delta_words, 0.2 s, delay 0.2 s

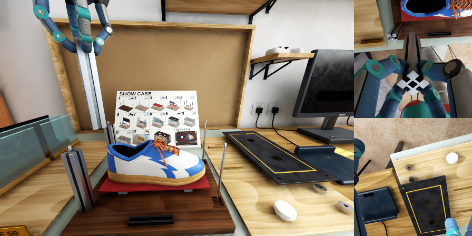R 384 3 120, 0 100 1, -57 -1 82, 126, tips 0 -71 123, 96 0 108, 0 71 123, -96 0 109. L -161 -57 234, 0 100 0, 72 0 70, 17, tips 0 15 123, 15 0 122, 0 -15 122, -15 0 122. Base. Head 12 17. Camera 315, 0 30 96, 100 0 0

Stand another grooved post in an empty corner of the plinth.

R right 0i500500500m500500500r501500501 L right 88 up 8 near 2 ccw 17 close 15t500481488i475503484m500525485r526503483 B500500500 E501500
